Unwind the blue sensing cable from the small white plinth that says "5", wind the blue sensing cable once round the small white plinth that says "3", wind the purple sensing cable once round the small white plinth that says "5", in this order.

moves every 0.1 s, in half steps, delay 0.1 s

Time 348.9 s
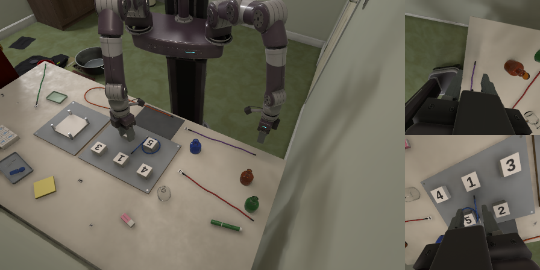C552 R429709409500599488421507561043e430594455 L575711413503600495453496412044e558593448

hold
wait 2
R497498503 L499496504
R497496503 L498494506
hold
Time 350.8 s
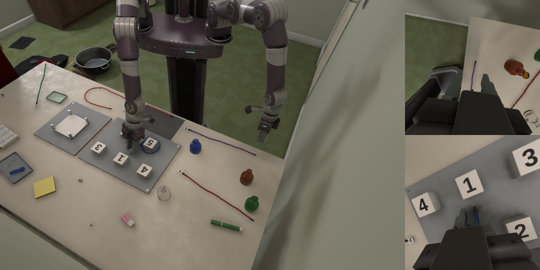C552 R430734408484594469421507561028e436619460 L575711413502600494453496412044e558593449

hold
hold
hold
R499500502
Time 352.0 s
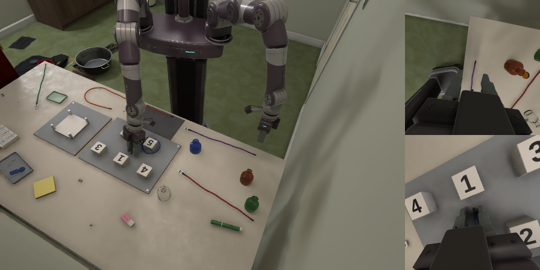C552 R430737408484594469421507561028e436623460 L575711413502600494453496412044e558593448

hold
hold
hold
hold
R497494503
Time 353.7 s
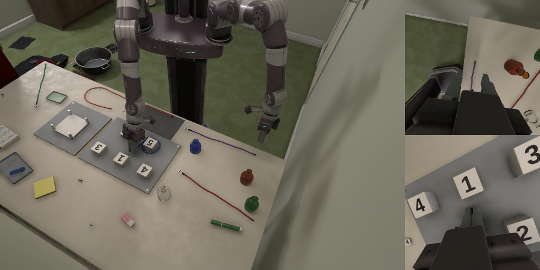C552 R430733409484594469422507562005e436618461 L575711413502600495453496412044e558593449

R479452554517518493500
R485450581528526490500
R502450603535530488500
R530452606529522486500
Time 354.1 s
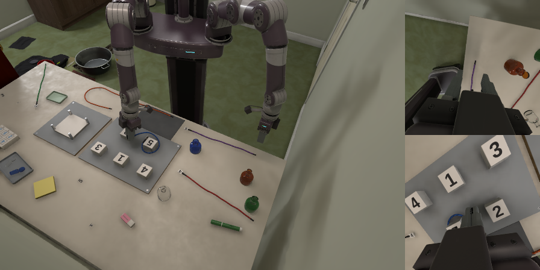C552 R428722425487599489434500575005e434600457 L575711413502600495453496412044e558593449

R556454597521514486500
R575454576512506489500
R592452556505500489500
R598450528501498490500
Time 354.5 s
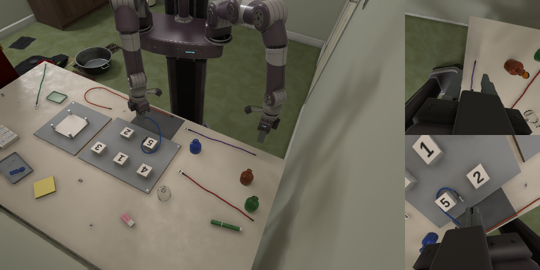C552 R444711441494600498439498579005e443587462 L575711413502600495453496412044e558593448

R600450502497498489500
R594448475488502486500
R585442449478510483500
R568438429474520482500
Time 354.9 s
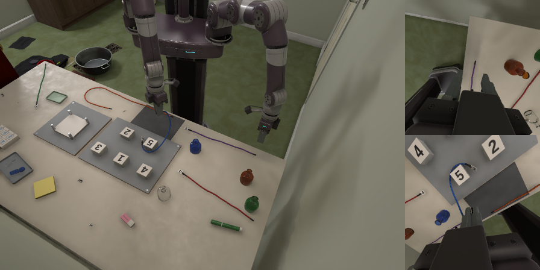C552 R464700435503599489441511580005e452579469 L575711413502600495453496412044e558593448

R545434416472528483500
R516424413472534481500
R491418415475538480500
R462418426482542484500
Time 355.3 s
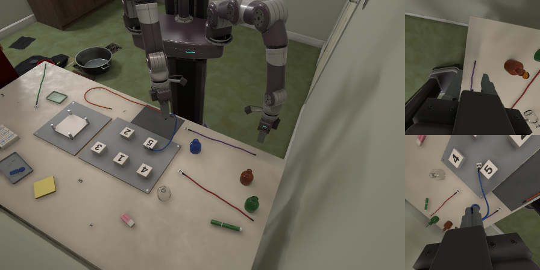C552 R469684416511594468466534588005e450572473 L575711413502600495453496412044e558593448

R440422436490548486500
R422428447494550486500
R410438460494552486500
R398450473496554486500
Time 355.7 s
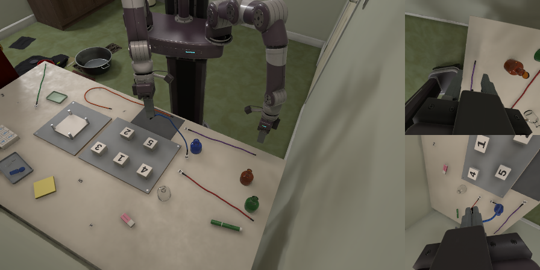C552 R454668403508591459506541591005e440566476 L575711413502600495453496412044e558593448

R390464485498556487500
R384476496498556487500
R379488506500556487500
R378498515500556487500
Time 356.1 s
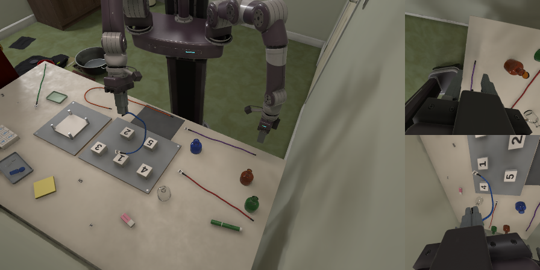C552 R429663401500590456548539579005e430564478 L575711413502600495453496412044e558593448

R379504519500554487500
R382510524499552489500
R382514529501552490500
R388516530499550489500
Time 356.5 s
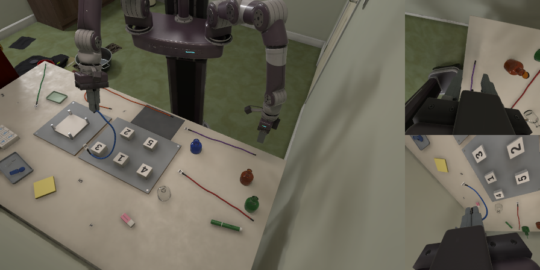C552 R404664405491590458579532553005e420564479 L575711413502600495453496412044e558593448

R394518530499546491500
R405516529498540493500
R419514525497534495500
R430514522499530496500
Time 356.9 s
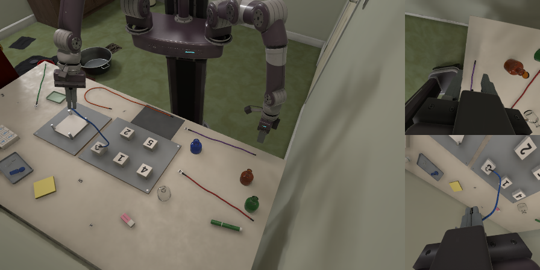C552 R383668410484590460593527525005e411567479 L575711413502600494453496412044e558593448

R442512520499526497500
R453510517497520497500
R464508514499514497500
R476504509501510498500
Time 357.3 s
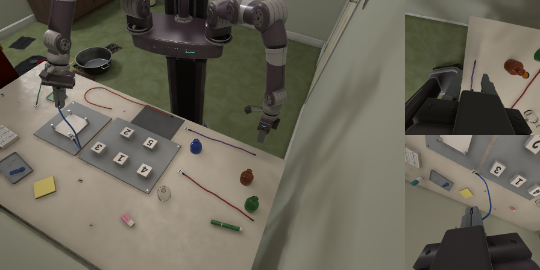C552 R372670413481591462597524509005e406569479 L575711413502600494453496412044e558593448

R486500506500506500500
R492500504
hold
hold
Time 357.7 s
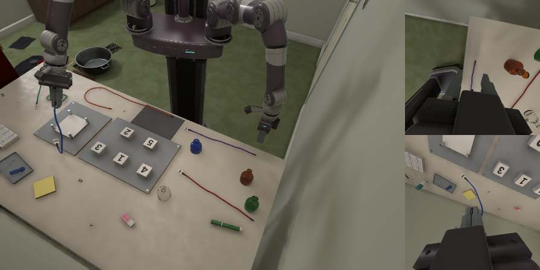C552 R370671414480591463597524507005e405569479 L575711413502600494453496412044e558593448

hold
hold
hold
hold
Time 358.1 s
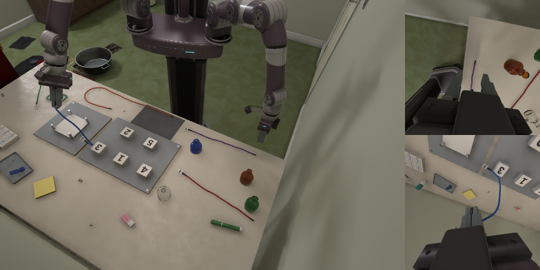C552 R370671414480591463597524507005e405569479 L575711413502600494453496412044e558593448

hold
hold
hold
hold
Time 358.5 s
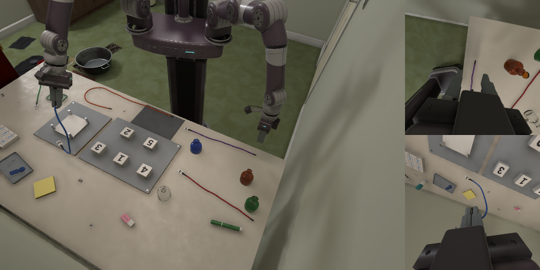C552 R370671414480591463597524507005e405569479 L575711413502600494453496412044e558593448

hold
hold
hold
hold
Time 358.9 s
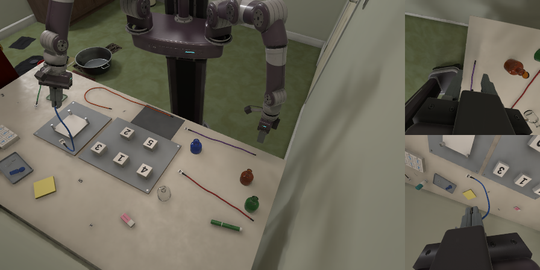C552 R370671414480591463597524507005e405569479 L575711413502600494453496412044e558593448

hold
hold
hold
hold
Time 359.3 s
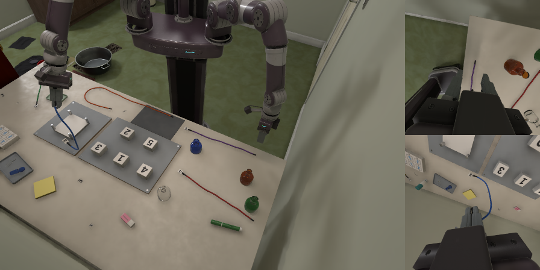C552 R370671414480591463597524507005e405569479 L575711413502600494453496412044e558593448

hold
hold
hold
hold
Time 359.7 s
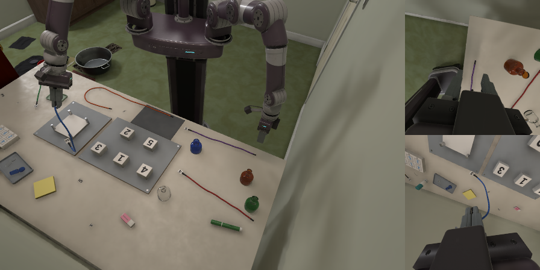C552 R370671414480591463597524507005e405569479 L575711413502600494453496412044e558593448

hold
hold
hold
hold
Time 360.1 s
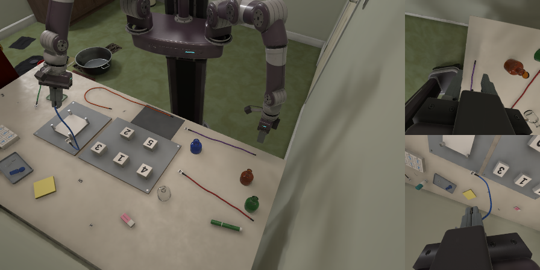C552 R370671414480591463597524507005e405569479 L575711413502600494453496412044e558593448

hold
hold
hold
hold
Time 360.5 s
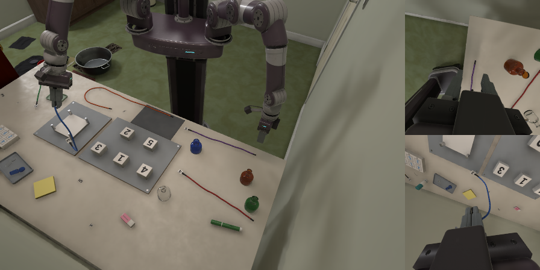C552 R370671414480591463597524507005e405569479 L575711413502600494453496412044e558593448

hold
R501510503
R502528501
R506554500501502496500
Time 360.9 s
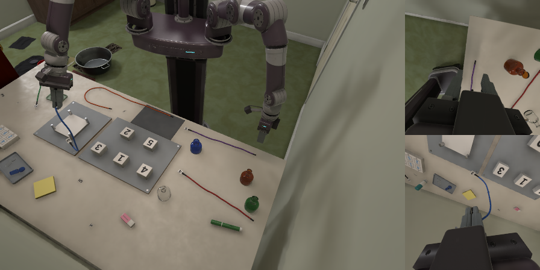C552 R371674413480591463597524507005e405571478 L575711413502600494453496412044e558593448

R515574498504502495500
R531580495504500493500
R550578494505498491500
R568568492502498492500
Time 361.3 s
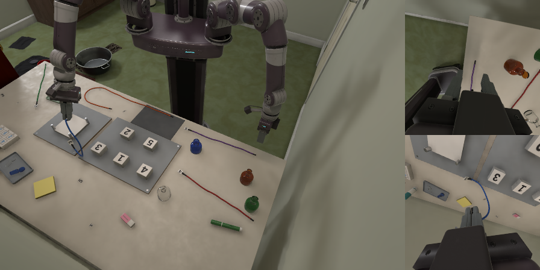C552 R377691412485593467598519507005e404581470 L575711413502600494453496412044e558593448

R578558491498498493500e527532460 Le499502502
R583550490498496493500
R585544489497492495500
R592540495499486497500e549534490 Le501502498
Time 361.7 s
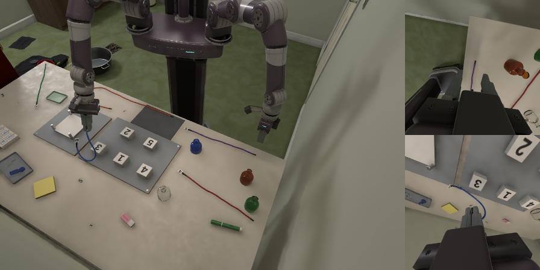C552 R395703410489593466598515510005e411588462 L575711413502600494453496412044e558593449

R594534506501482498500e554534508 Le501502498
R595524519503476499500e553528525 Le501502496
R588516534502472501500e550522536 Le503500497
R564518557503468505500e538520554 Le499502496
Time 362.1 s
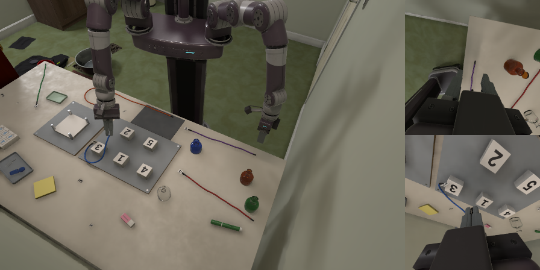C552 R415710414495594465595515527005e422594466 L575711413502600495453496412044e558592448

R531518577503466509500e521520567 Le499502497
R494516582505468512500e501516571 Le498500499
R464514581507470513500e486514565 Le499502497
R444514573510470514500e474506542
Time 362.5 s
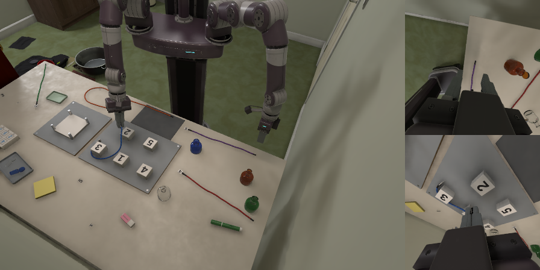C552 R415714431495594467584522550005e423598482 L575711413502600495453496412044e558593448

R430514564512468516500e464502520
R421514553513462519500e460502508
R414510542513454519500e454502507
R411508529511450520500e453510504
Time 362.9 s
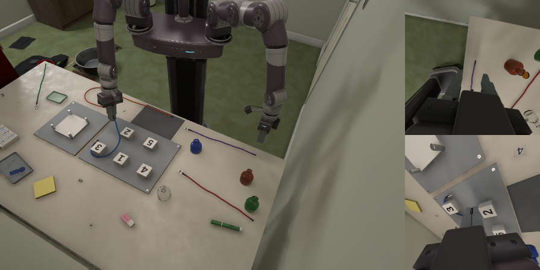C552 R401717442490596473561527574005e416598485 L575711413502600495453496412044e558593448

R412506515507446523500e456514507
R415506503505444525500e463520512 Le500502500
R419504492505444525500e470528516 Le501500498
R422502480507442523500e474532511 Le501500498
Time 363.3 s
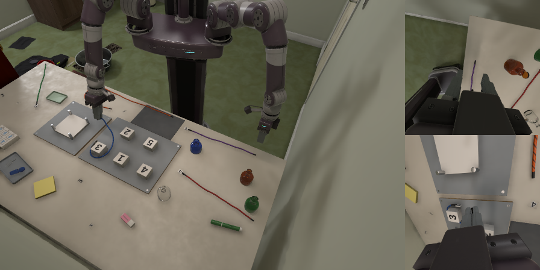C552 R384718441485595473520530593005e408602485 L575711413502600494453496412044e558593448

R425504473510442522500e471534499 Le500500500
R429506465510444522500
R434506457508446521500
R443506449509446519500
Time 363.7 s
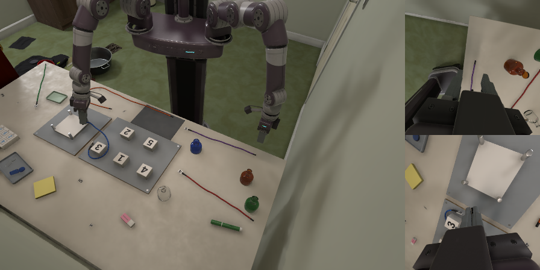C552 R369720433482594472474523594005e401609483 L575711413502600494453496412044e558593448

R454506446509446519500
R464506441509446519500
R476506436509444519500
R485506433507444519500
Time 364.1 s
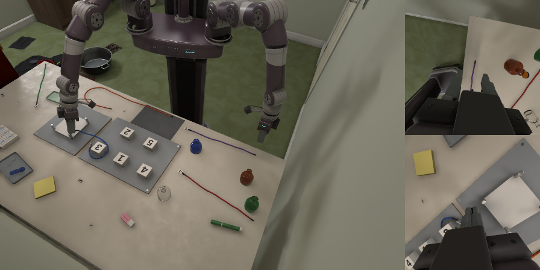C552 R361722419481594471435510575005e398617476 L575711413502600494453496412044e558593448

R495508434507446519500
R506508435507446517500
R513506437505446516500
R523506440505446516500
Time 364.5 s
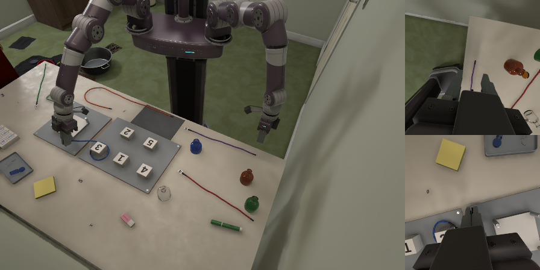C552 R362724404482593468409497542005e398625469 L575711413502600494453496412044e558592448

R530506442505448516500
R537506447505448516500
R542506452505448516500
R548506460505448516500
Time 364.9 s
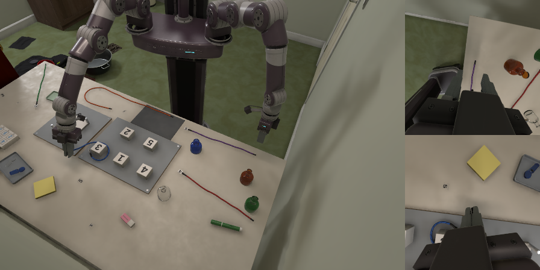C552 R370726392484593466401484502005e402632464 L575711413502600494453496412044e558592448

R552506468505446516500
R555506477505444516500
R557506486505444516500
R557508497507444517500
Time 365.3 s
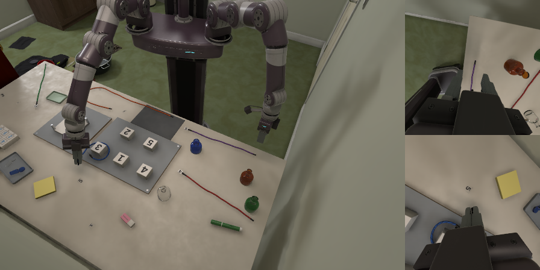C552 R382727386487592464412472461005e408634461 L575711413502600494453496412044e558592448

R558508503507442519500
R551508510507442519500
R549510517507444519500
R544508520507444519500
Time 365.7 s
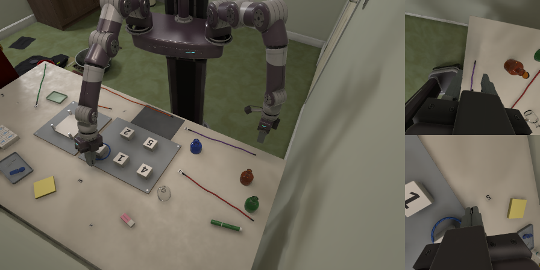C552 R394730388490593464443464426005e413632461 L575711413502600495453496412044e558592448

R538510524509444518500
R534510525512444516500
R530510526512442516500
R525510529511442518500
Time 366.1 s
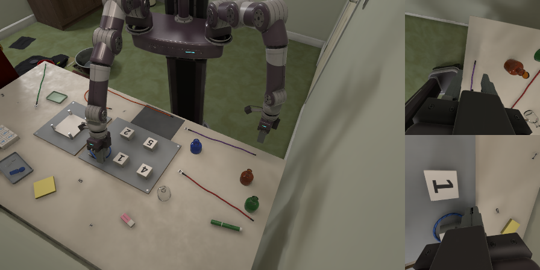C552 R402732393493594467486466407005e417629461 L575711413502600495453496412044e558592448

R520508529511444518500
R516508530512444516500e506502506
R514508529510442516500
R511510531513442512500
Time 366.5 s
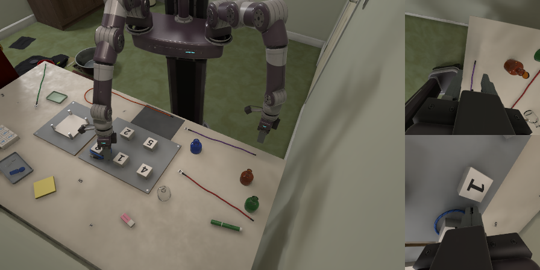C552 R406734399494596471532475409005e418628463 L575711413502600495453496412044e558593448

R507508531517442512500
R503506530515444511500
R504506528512446510500
R503504524508456509500
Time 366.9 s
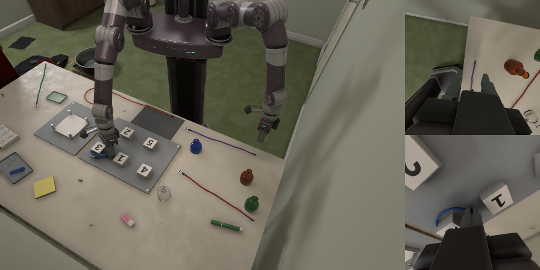C552 R407736405496598480570488430005e418628462 L575711413502600495453496412044e558593448

R500504519506468506500
R499502510503484503500
hold
hold
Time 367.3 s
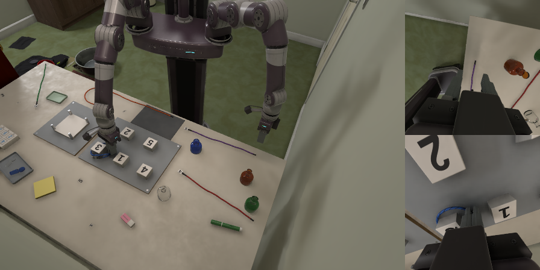C552 R408737407496598482580492441005e418627463 L575711413502600494453496412044e558593448

hold
hold
R499498504500500500510
hold
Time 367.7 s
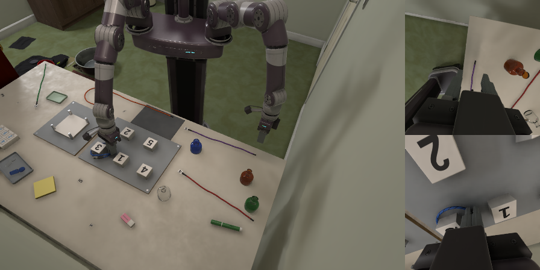C552 R408737408496598482580492440014e418627463 L575711413502600495453496412044e558593448

R499498502
R499486502
R499470502
R501450503498504499500
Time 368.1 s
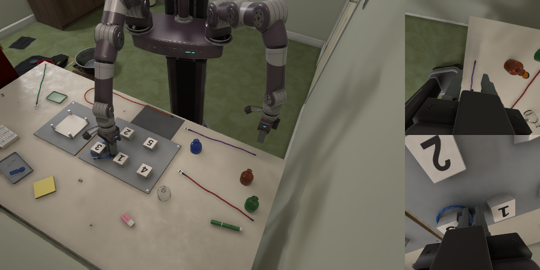C552 R408734408496598482580492440015e418624463 L575711413502600495453496412044e558593448

R507434504494508498509
R532426512480522496500
R561428521465540491510
R585440530454546479500
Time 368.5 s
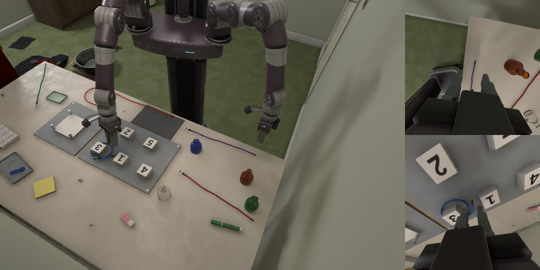C552 R415719410494595468568480429032e423608470 L575711413502600495453496412044e558593448

R600454535449546469507e549452551 Le498500499
R606466543462542461500
R616476546479536452500
R615486548497530441500
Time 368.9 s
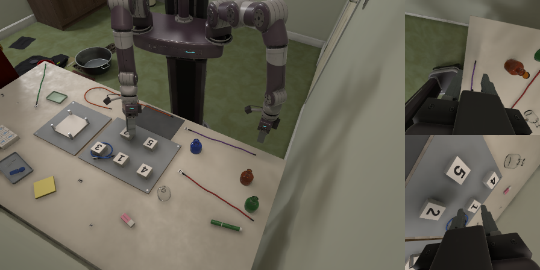C552 R437711419503582443532445423039e434600481 L575711413502600495453496412044e558593448

R616490553511524430500
R616492557523522432500
R617496561533524441500
R617500561541526456500
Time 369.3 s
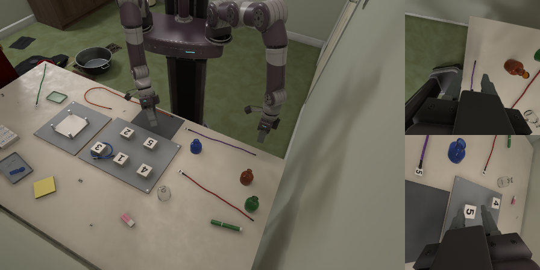C552 R463709431531582452489453412039e440595479 L575711413502600495453496412044e558593448

R617502563545528468500
R606502562548526479500
R597504559548524488500
R572504545537520495500
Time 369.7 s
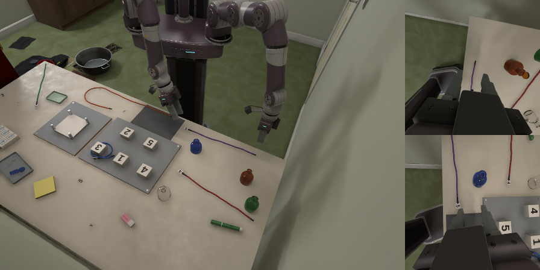C552 R486710444536590475464488407039e456591476 L575711413502600494453496412044e558593448

R547502531524512497500
R524500518513506498500
hold
R498500506
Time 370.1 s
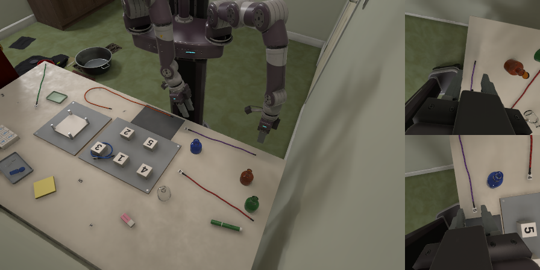C552 R492710448535592483458499409039e462590475 L575711413502600494453496412044e558592448

R499500504
L499498502500500500497
R504508499 L498508499499500497500
R507524498502500501492 L495520496498500493492
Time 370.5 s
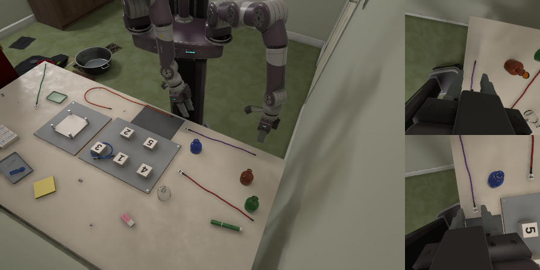C552 R493711448535592483458499409039e462591474 L575712413503600494453496412041e557593448

R509540497501500503500 L495534494496500484500
R512550495501500503500 L496546492496498480500
R514556496501502503497 L495550490494498479495
R512556495501502503500 L494550492493498477500
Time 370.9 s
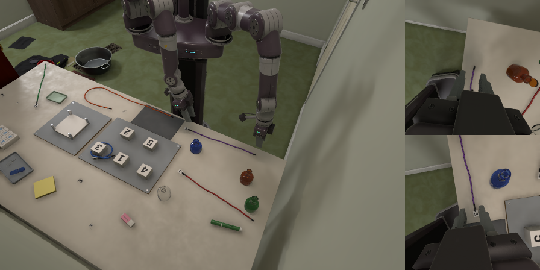C552 R496722446533593485458500409028e467601471 L574722411516598492454500411028e554601443

R509556499501500504500 L496550492493498477500
R507554498501500504500 L498548493491500476500
R504550499 L497542495493500481500
R502540501 L497534497497500491500
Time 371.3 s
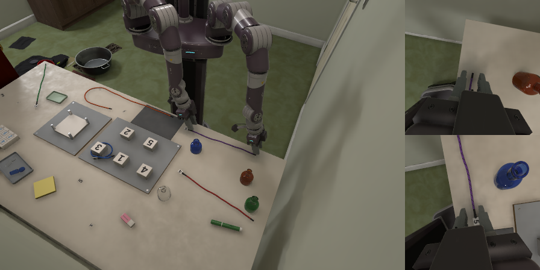C552 R498735445530594486458500409028e470613469 L574733410531594488455504411028e548613440

R499524502 L498522499
R499508502500500500500
hold
hold
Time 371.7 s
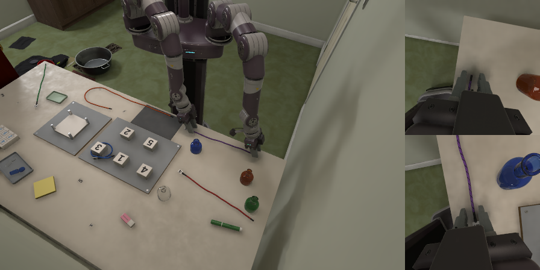C552 R498738445530594486458500409028e470616468 L574736409532594488455504411028e547616440

hold
R497500501
R496504501
R496506501
R497508501
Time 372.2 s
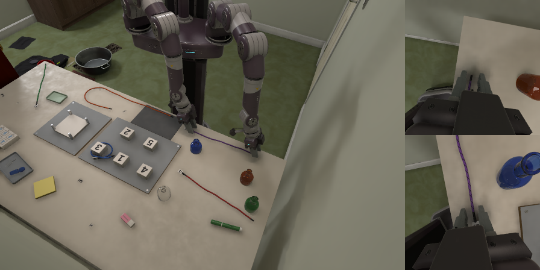C552 R497739445530594486458500409028e470617468 L574736409532594488455504411028e547616440

R499508502
R499508502
R499512502
R499498502
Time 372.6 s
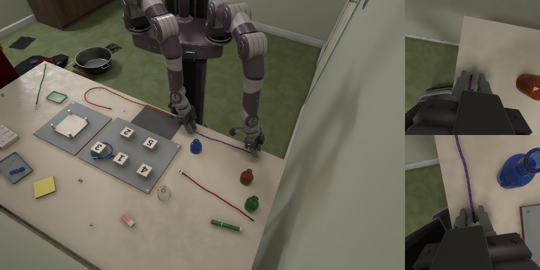C552 R497740445530594486458500409028e470618468 L573736409532594488455504411028e547616440

hold
hold
hold
hold
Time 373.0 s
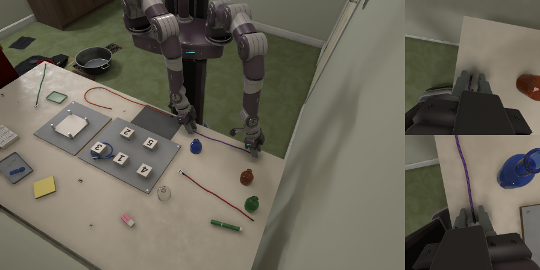C552 R497740445530594486458500409028e470618468 L574736409532594488455504411028e547616440

hold
R499498502500500500472
hold
hold
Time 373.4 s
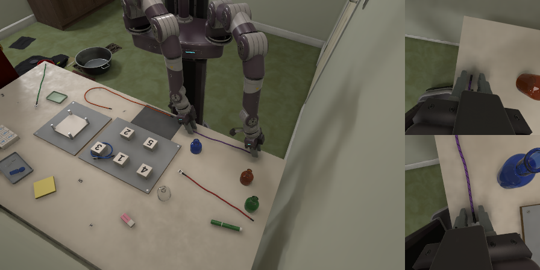C552 R498740445530594486458500409007e470618468 L574736409532594488455504411028e547616440

hold
hold
hold
hold
